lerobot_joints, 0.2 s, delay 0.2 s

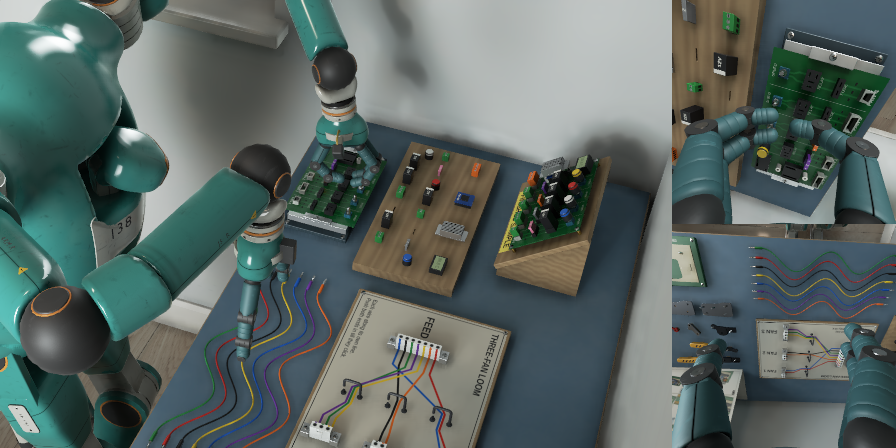R joints 94 66 -65 113 104 -95 -21, 401 -179 261, 0 0 -100, 0 100 0, 126, tips 0 -75 146, 12 74 147, -12 74 147. L joints 92 84 -111 116 81 -47 59, 410 339 58, 17 -4 -99, -98 -11 -16, 10, tips 0 14 130, 12 -14 131, -12 -13 131. Torso joints 485. Base. Camera 691 -1154 1357, -14 72 -68, 97 24 5
{"right_j1.pos": 93.6, "right_j2.pos": 66.2, "right_j3.pos": -65.3, "right_j4.pos": 113.1, "right_j5.pos": 103.5, "right_j6.pos": -95.4, "right_j7.pos": -21.4, "right_grip.pos": 100, "right_thumb_x.pos": 0.0, "right_thumb_y.pos": -74.9, "right_thumb_z.pos": 145.6, "right_index_x.pos": 11.5, "right_index_y.pos": 73.6, "right_index_z.pos": 146.7, "right_middle_x.pos": -11.5, "right_middle_y.pos": 73.6, "right_middle_z.pos": 146.7, "left_j1.pos": 92.5, "left_j2.pos": 84.4, "left_j3.pos": -110.7, "left_j4.pos": 116.1, "left_j5.pos": 81.5, "left_j6.pos": -47.3, "left_j7.pos": 58.8, "left_grip.pos": 8, "left_thumb_x.pos": 0.0, "left_thumb_y.pos": 13.9, "left_thumb_z.pos": 129.8, "left_index_x.pos": 11.5, "left_index_y.pos": -13.5, "left_index_z.pos": 130.9, "left_middle_x.pos": -11.5, "left_middle_y.pos": -13.4, "left_middle_z.pos": 130.7, "t1.pos": 485.2, "forward.pos": 0.0, "left.pos": 0.0, "turn_left.pos": 0.0}

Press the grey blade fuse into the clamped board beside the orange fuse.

{"right_j1.pos": 93.3, "right_j2.pos": 66.0, "right_j3.pos": -65.5, "right_j4.pos": 112.8, "right_j5.pos": 103.4, "right_j6.pos": -95.2, "right_j7.pos": -21.6, "right_grip.pos": 100, "right_thumb_x.pos": 0.0, "right_thumb_y.pos": -74.9, "right_thumb_z.pos": 145.6, "right_index_x.pos": 11.5, "right_index_y.pos": 73.6, "right_index_z.pos": 146.8, "right_middle_x.pos": -11.5, "right_middle_y.pos": 73.6, "right_middle_z.pos": 146.8, "left_j1.pos": 93.5, "left_j2.pos": 64.7, "left_j3.pos": -107.8, "left_j4.pos": 94.8, "left_j5.pos": 94.9, "left_j6.pos": -52.6, "left_j7.pos": 46.7, "left_grip.pos": 8, "left_thumb_x.pos": 0.0, "left_thumb_y.pos": 14.0, "left_thumb_z.pos": 129.9, "left_index_x.pos": 11.5, "left_index_y.pos": -13.4, "left_index_z.pos": 131.0, "left_middle_x.pos": -11.5, "left_middle_y.pos": -13.9, "left_middle_z.pos": 130.5, "t1.pos": 486.2, "forward.pos": 0.2, "left.pos": 0.0, "turn_left.pos": 0.0}
